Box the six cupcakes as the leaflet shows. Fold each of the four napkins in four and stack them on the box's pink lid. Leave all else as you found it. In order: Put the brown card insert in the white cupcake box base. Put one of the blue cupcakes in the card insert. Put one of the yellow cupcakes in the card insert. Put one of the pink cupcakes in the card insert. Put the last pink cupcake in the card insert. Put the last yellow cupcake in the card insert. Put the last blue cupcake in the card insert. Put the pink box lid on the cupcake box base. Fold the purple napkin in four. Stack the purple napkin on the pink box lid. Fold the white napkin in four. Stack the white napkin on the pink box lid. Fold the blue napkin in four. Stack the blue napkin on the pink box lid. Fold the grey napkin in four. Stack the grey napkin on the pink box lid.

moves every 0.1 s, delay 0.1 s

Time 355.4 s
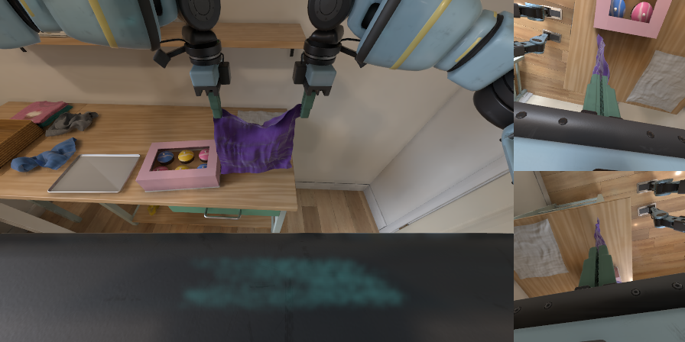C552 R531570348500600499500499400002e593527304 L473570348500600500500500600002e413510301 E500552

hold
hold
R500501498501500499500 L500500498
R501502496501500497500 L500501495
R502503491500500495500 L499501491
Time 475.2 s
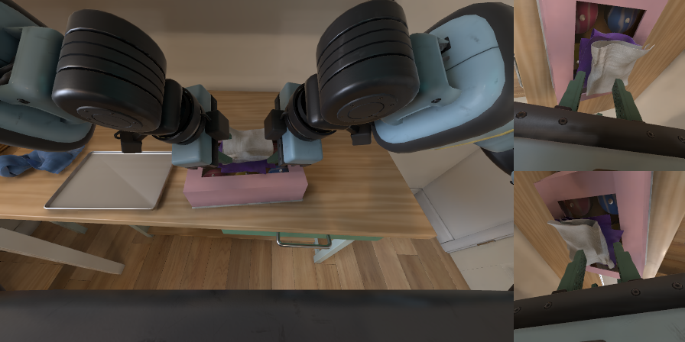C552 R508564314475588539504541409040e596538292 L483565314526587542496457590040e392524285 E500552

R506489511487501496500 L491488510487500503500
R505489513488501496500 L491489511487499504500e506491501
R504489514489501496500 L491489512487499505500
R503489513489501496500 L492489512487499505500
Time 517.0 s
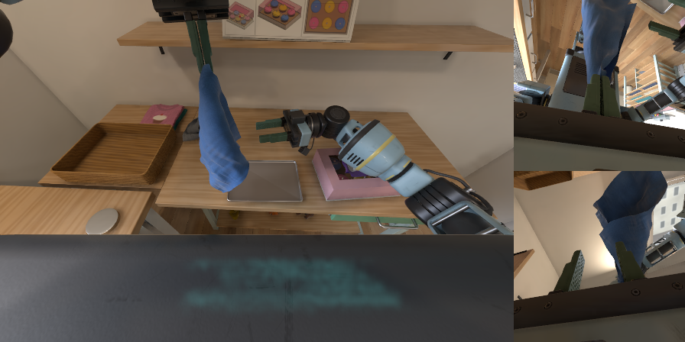C552 R500580343402503482518500402046e599586291 L476536332511586450598500521001e424505300 E500552

R497501501499496502500
R496501501499493502500
R496500501499492503500
R495501501498491503500
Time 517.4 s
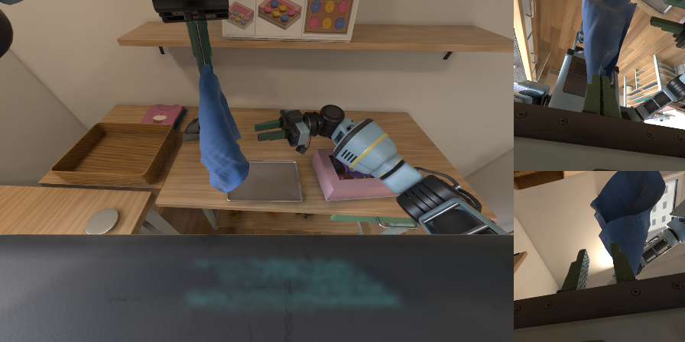C552 R498580343404499473527500404032e594586294 L476536332511586450598500521001e424505300 E500552

R495502501498490503500e473504509
R495502501498490504500e472502509
R495502501498490504500e474498509
R495501501499490503500e472496509
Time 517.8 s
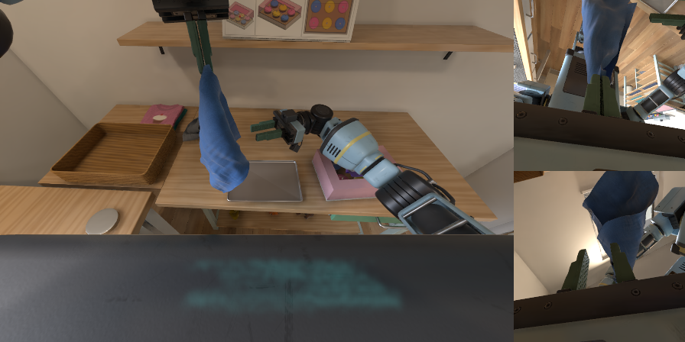C552 R496581344409493459541498409032e582586298 L476536332511586450598500521001e424505300 E500552

R495502501499491503500e469497508
R495502501498491504500
R495501501498490504500
R495501500499490503500
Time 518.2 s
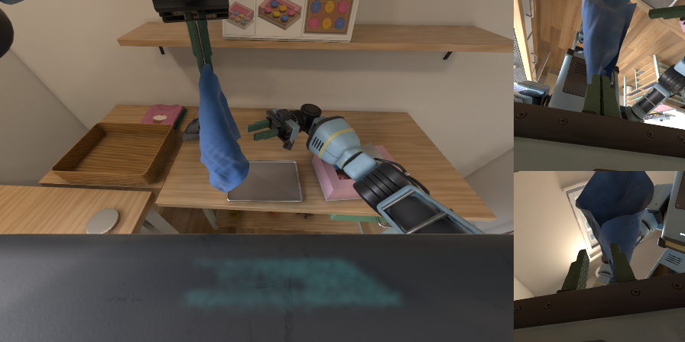C552 R494582344417487446554499416032e568583302 L476536332511586450598500521001e424505301 E500552

R495501499499491503500
R495501498498492503500
R492499496499495502500
R490499495500498500500
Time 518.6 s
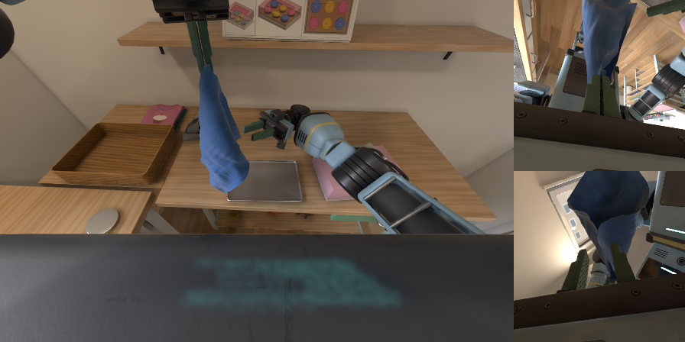C552 R492581343424482438563500423032e556576305 L476536332511586450598500521001e424505300 E500552

R490499494
R491498493
R492498493
R493498494
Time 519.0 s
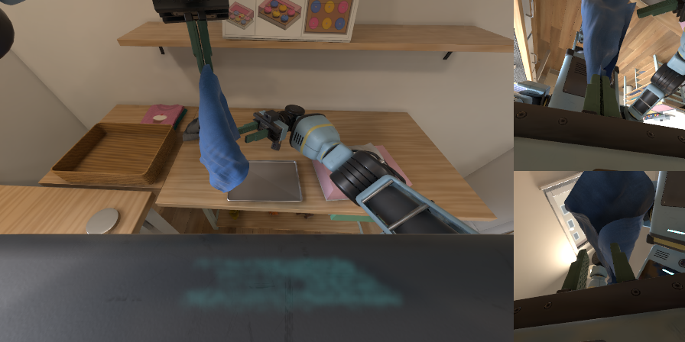C552 R487581341424483437564500423032e557580304 L476536332511586450598500521001e424505300 E500552

R495499496
R497500498
hold
hold
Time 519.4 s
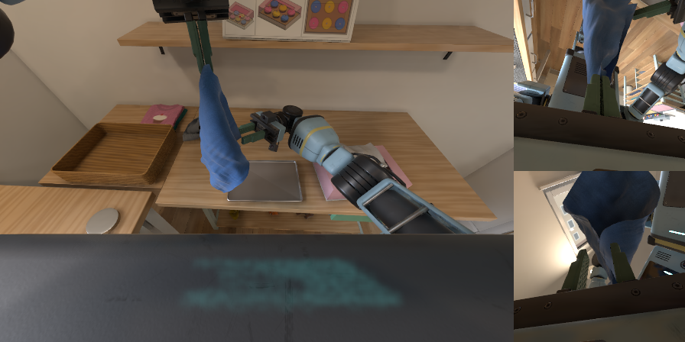C552 R486580339424483437564500423032e558581303 L476536332511586450598500521001e424505300 E500552

hold
R501500498
R503500496
R505500495
R505499493
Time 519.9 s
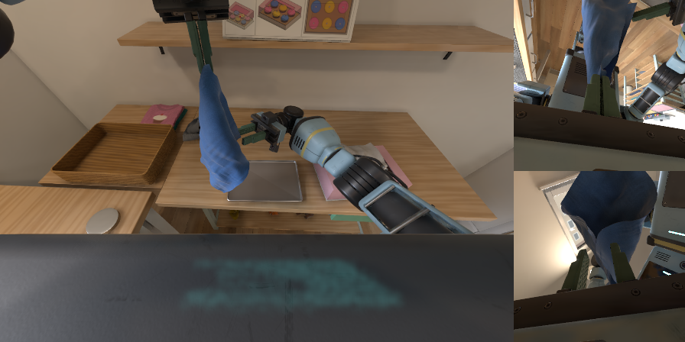C552 R487581338424483437564500423032e561583302 L476536332511586450598500521001e424505300 E500552

R505499492
R505500492
R503500492
R500499491e511505497
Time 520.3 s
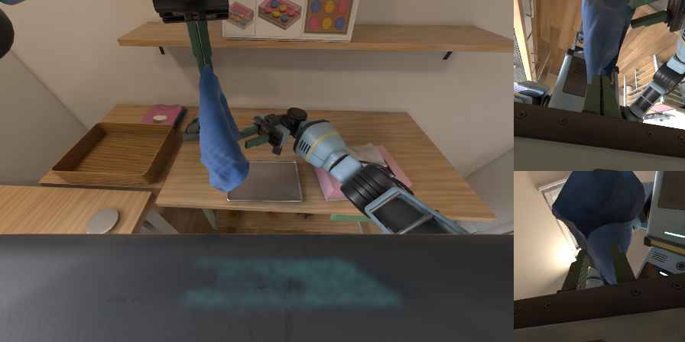C552 R489580334424483437564500423032e566587300 L476536332511586450598500521001e424505300 E500552

R498499491
R496498493
R495498495
R497499496
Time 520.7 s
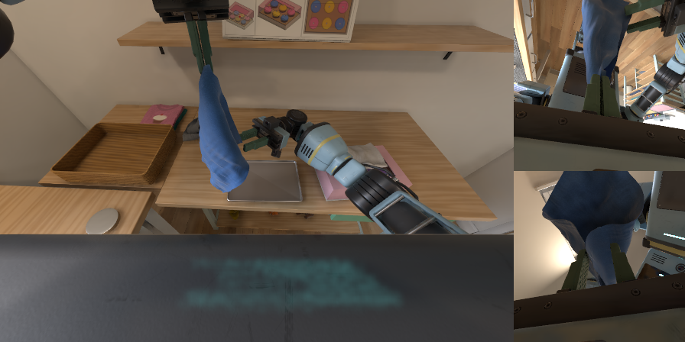C552 R487579331424483437564500423032e568589299 L476536332511586450598500521001e424505300 E500552

R498500498
hold
hold
hold
hold
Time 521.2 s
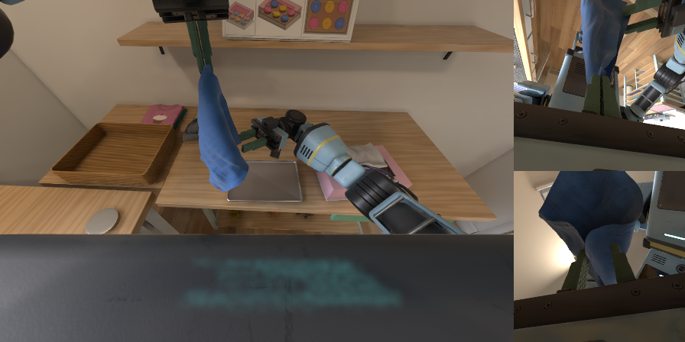C552 R487579331424483437564500423032e568589299 L476536332511586450598500521001e424505300 E500552

hold
hold
hold
hold
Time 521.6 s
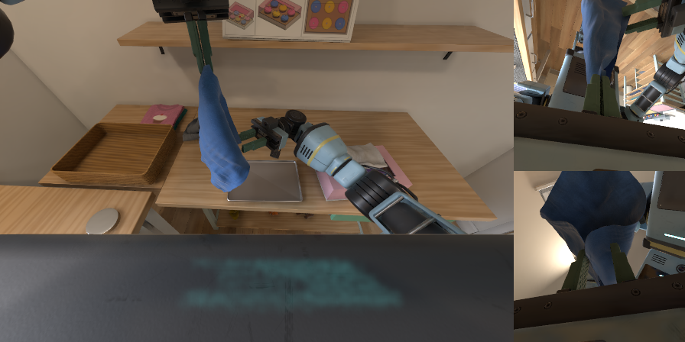C552 R487579331424483437564500423032e568589299 L476536332511586450598500521001e424505300 E500552

hold
R500500501500500500482
R500501503
R500501504
R500500505
R500500505
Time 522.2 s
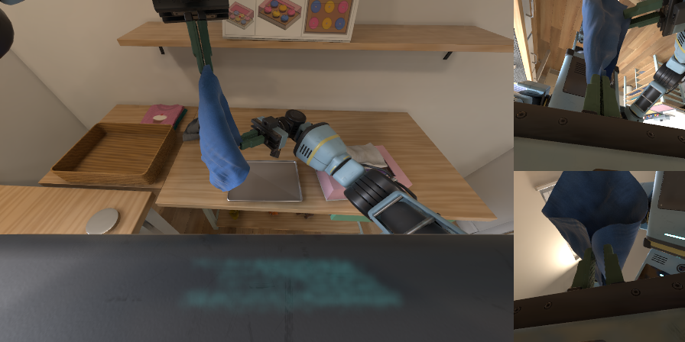C552 R487580332424483437564500423014e567588300 L476536332511586450598500521001e424505300 E500552

R500500505
R500501506
R500501505
R500501504
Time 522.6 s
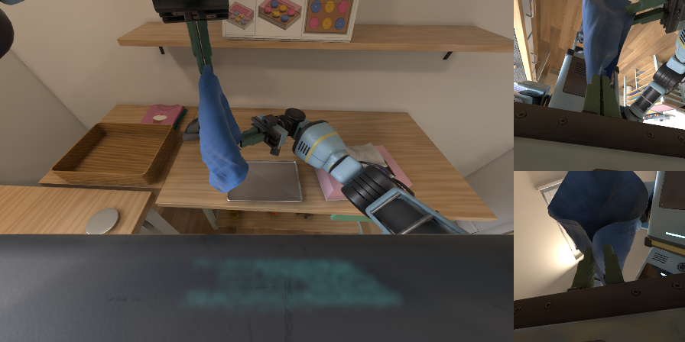C552 R487580334424483437564500423014e564586301 L476536332511586450598500521001e424505300 E500552

R500500503
hold
hold
hold
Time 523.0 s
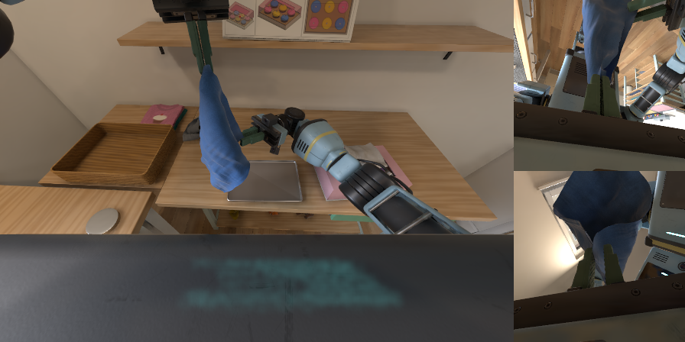C552 R487580335424483437564500423014e564585301 L476536332511586450598500521001e424505300 E500552

hold
hold
hold
hold
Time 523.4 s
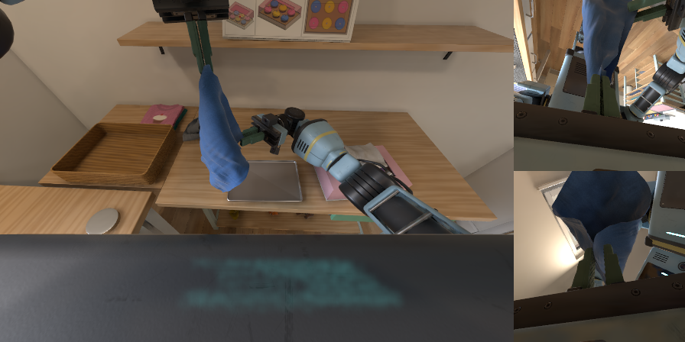C552 R487580335424483437564500423014e564585301 L476536332511586450598500521001e424505300 E500552

hold
hold
hold
hold
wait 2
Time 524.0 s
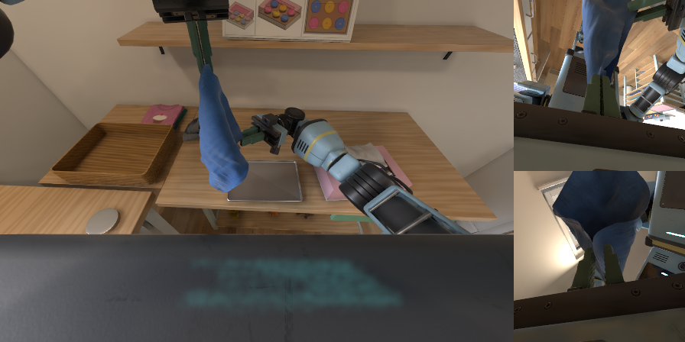C552 R487580335424483437564500423014e564585301 L476536332511586450598500521001e424505300 E500552

hold
hold
hold
R500500500500500500486
hold
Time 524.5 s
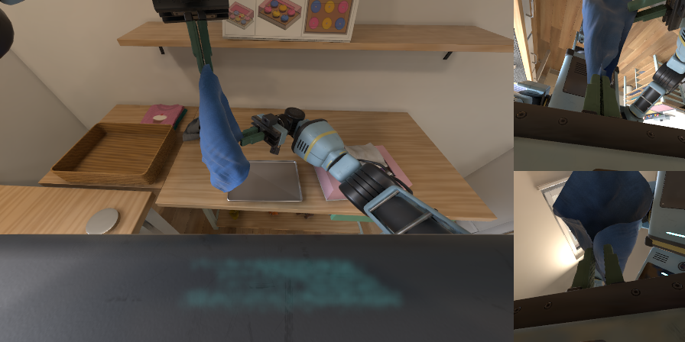C552 R487580335424483437564500423005e564585301 L476536332511586450598500521001e424505300 E500552

hold
hold
hold
hold
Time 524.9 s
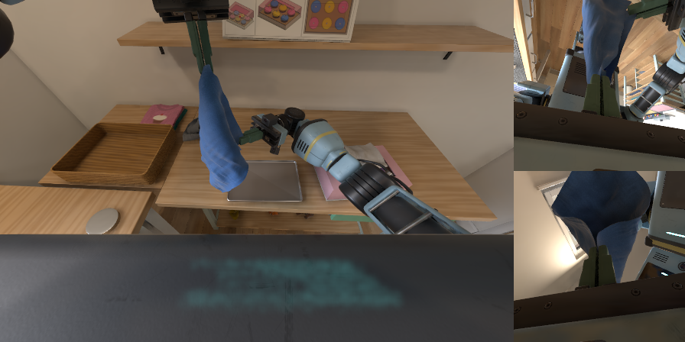C552 R487580335424483437564500423002e564585301 L476536332511586450598500521001e424505300 E500552

hold
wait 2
R501499501501501499500 L500500500500499500500
R503498502502502498500 L500501501500498500500
R506496503503503495500 L499501502501495501500
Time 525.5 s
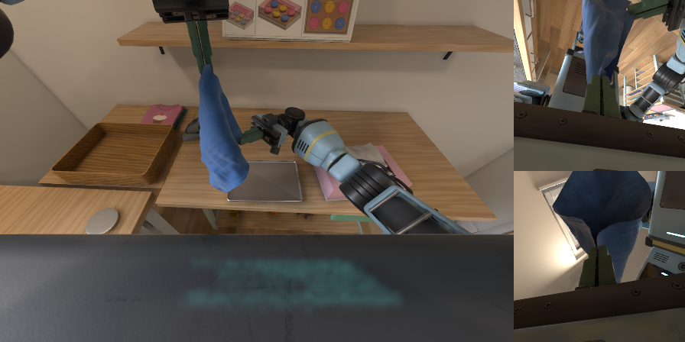C552 R487580336423484438563500422002e565585301 L476536332511586450598500522001e423505300 E500552

R508495503504504493500 L499502504502492501500
R511494504505505491500 L499501504502490501500
R512493505505506490500 L498502505502489502500
R513492506506507490500 L498502505502489502500
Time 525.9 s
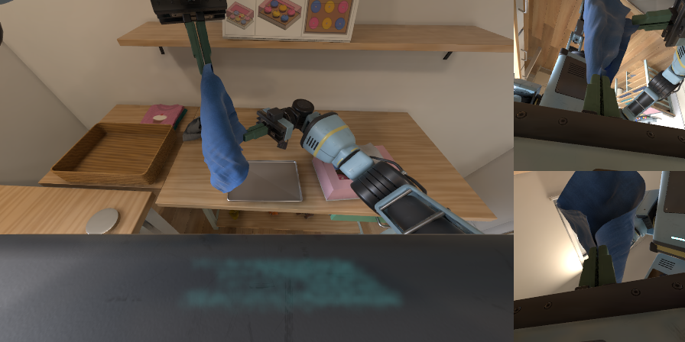C552 R491578337418497442558498418002e575583301 L476537334516587454594501534001e420504299 E500552

R513493506506507490500 L498503505502489501500
R512493505506507490500 L499503506503488501500e492494495
R512493505506507490500 L498503506503488502500
R513492505506506490500e522483501 L498502505503488502500
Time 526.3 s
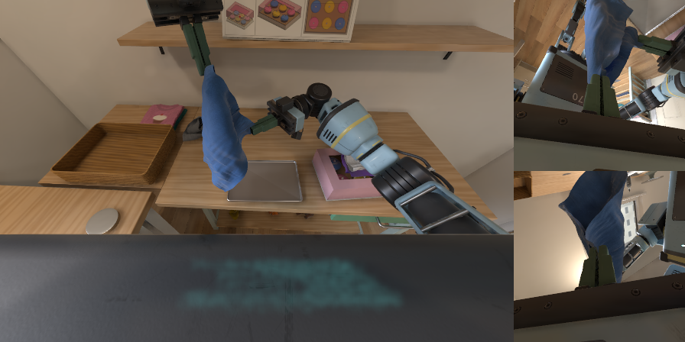C552 R497574340413517453547498412002e585579301 L475538336522590462585502552001e417502297 E500552

R513491506506506490500 L499502505502488501500
R512491506506507490500 L498502505502488501500
R511491505505507490500 L498503505502489502500
R512491504505506490500 L499502506503489502500
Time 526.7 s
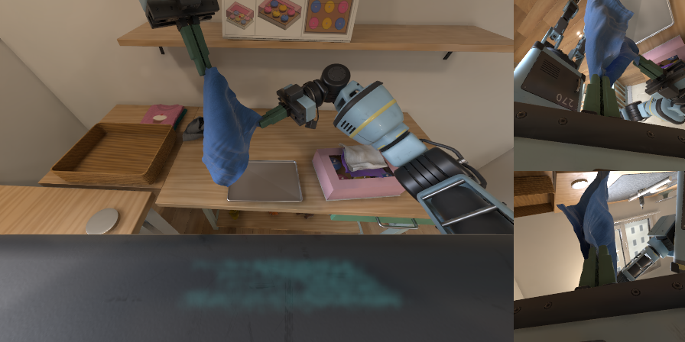C552 R502571342413533463539499408002e593571301 L474539338526591468576501565001e413501296 E500552

R512490504505506489500 L499502506503488501500
R511490504504506488500 L498502505502488501500
R511489504503505488500 L498503505501488502500
R511489504502505488500 L498503505501488502500
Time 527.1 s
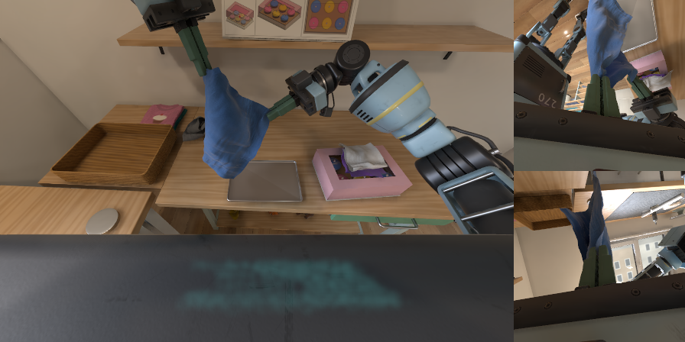C552 R507566344417549473531499405002e598563301 L473541341529593476563500577001e410501294 E500552

R511489503502505488500 L499502505501488502500e495501499
R510488503502505487500 L499502505501488502500
R510487502502506487500 L499503505501488502500
R510486502502506488500 L498502504501488502500
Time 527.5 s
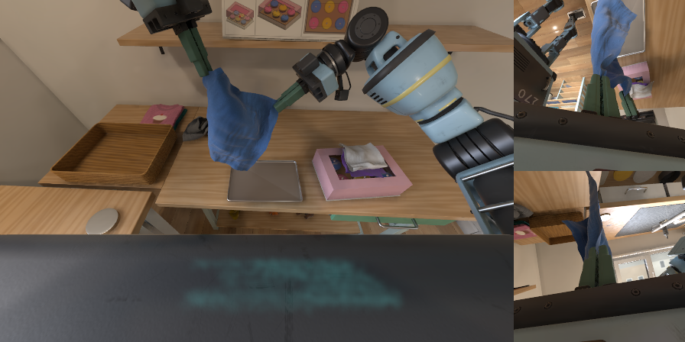C552 R512561345427565481523497403002e600553302 L473542343529594483548501588001e408500293 E500552

R510487502502505488500 L498502504500488502500
R510487503502505488500e500474501 L499503505500488502500
R510487503502505488500 L499503505501488502500
R511486502502505487500 L499502504501488502500
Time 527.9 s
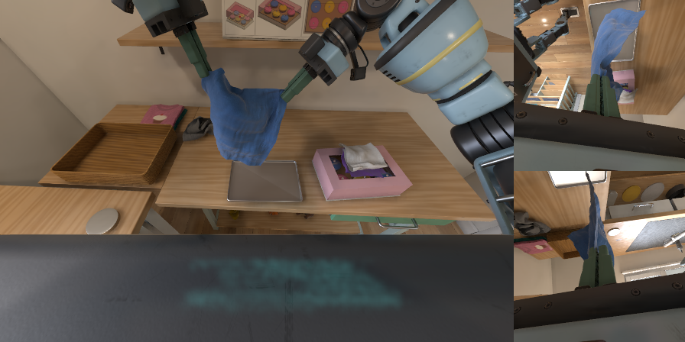C552 R517555346438578489514497401002e600543303 L472543345529595489531501595001e407499292 E500552

R511486501502505487500 L498502504501488502500e497500499
R510486502502506488500 L498502504501488502500e498501500
R510487502502506488500 L499503505500488502500e500499499
R509487502502505489500 L499502504500490502500
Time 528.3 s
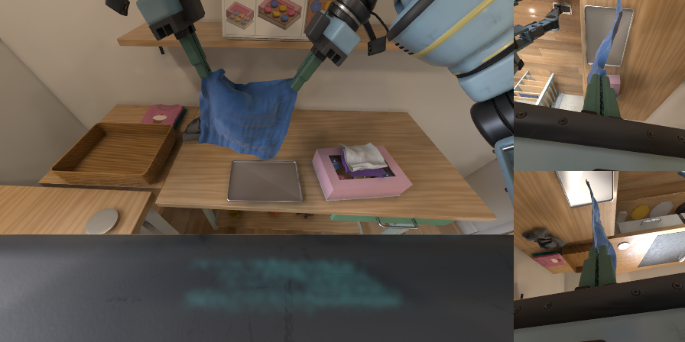C552 R521549348454588496505498400002e597533303 L471544347528596496513501599001e407499291 E500552

R509492502501504490500 L499503504500491502500
R506492501502502493500 L500500503501494501500
R503495500501501496500 L500500501501496501500
R501498500
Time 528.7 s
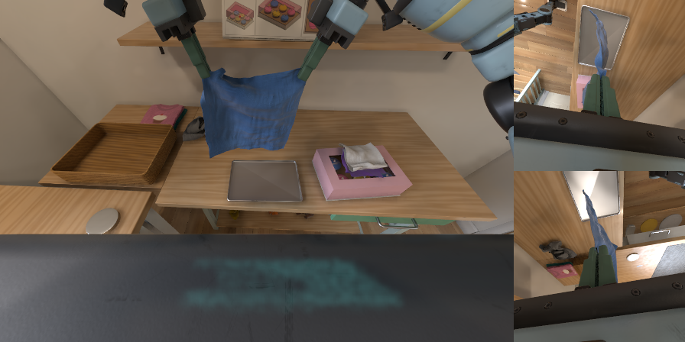C552 R525545348465594500501500400002e595528303 L471545348526597499502500600001e407498291 E500552

L500500500
hold
hold
hold
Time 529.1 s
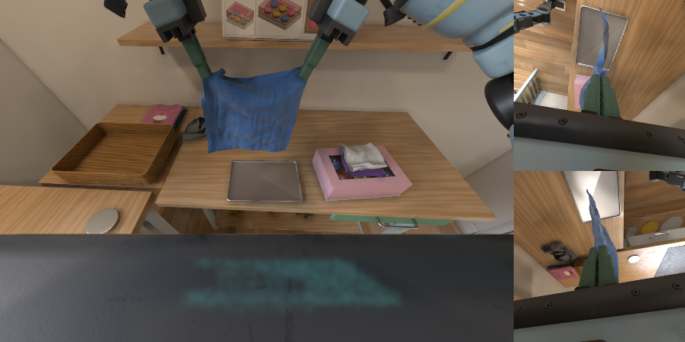C552 R525545348466594500500500400002e595528303 L471545348525597500501500600001e407498291 E500552

hold
hold
hold
hold
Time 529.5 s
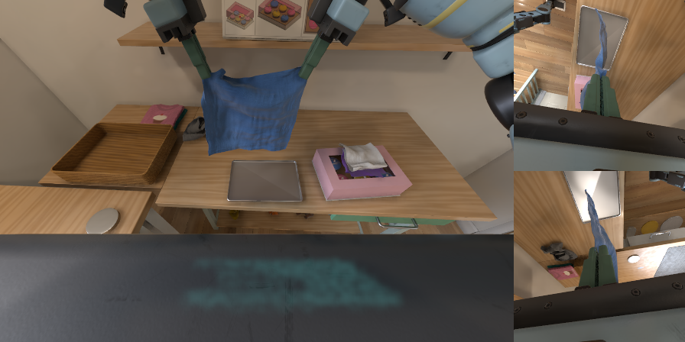C552 R525545348466594500500500400002e595528303 L471545348525597500501500600001e407498291 E500552

hold
hold
hold
hold
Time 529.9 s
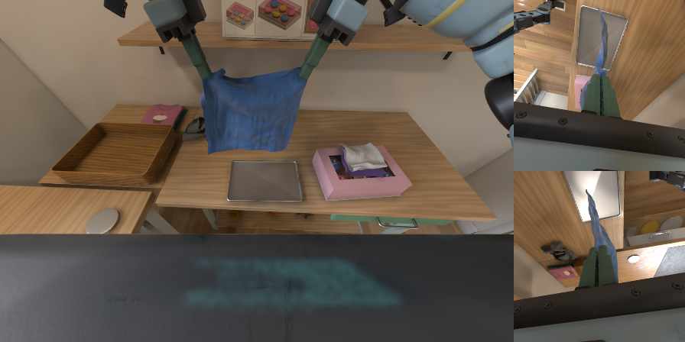C552 R525545348466594500500500400002e595528303 L471545348525597500501500600001e407498291 E500552

hold
hold
R501500500 L499500500500500499500
R502500500 L498500500
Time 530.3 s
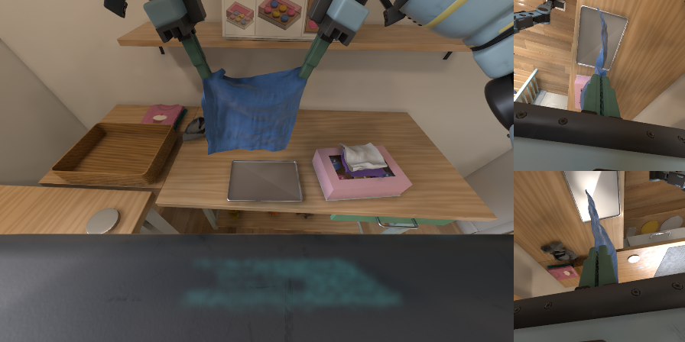C552 R525545348466594500500500400002e595528303 L471545348525597500501500600001e407498291 E500552

R502500500 L497500500500500499500
R502500500 L497500500500500499500
R502501500500501500500 L496500501
R503501500 L496500501500499498500
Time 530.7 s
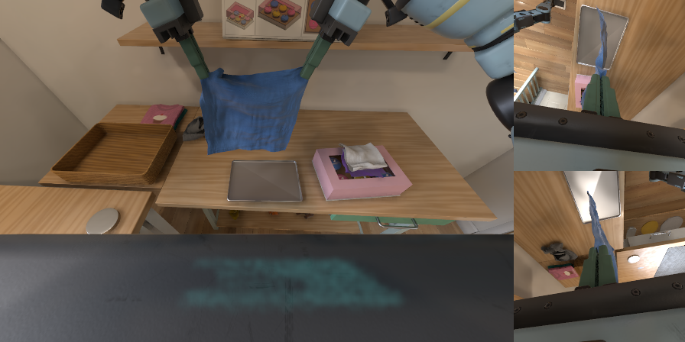C552 R526545348466594500500500400002e596528302 L470545348527596500501500600001e405499290 E500552

R503500500 L496500500
R502499500 L497500500500500499500
R502500500 L497500500500500499500
R503500500 L496500500
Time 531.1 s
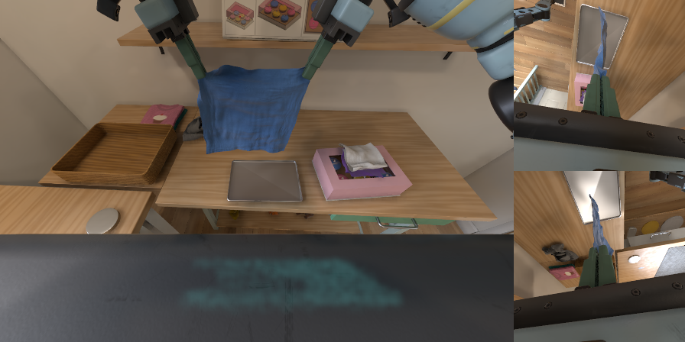C552 R527545348466594500499500400002e597528302 L468545348529596500500500600001e403499290 E500552

R503500500 L496500500500500499500
R503500500 L497500500500500499500
L497501500500500499500
R500500500 L500500500500500500500
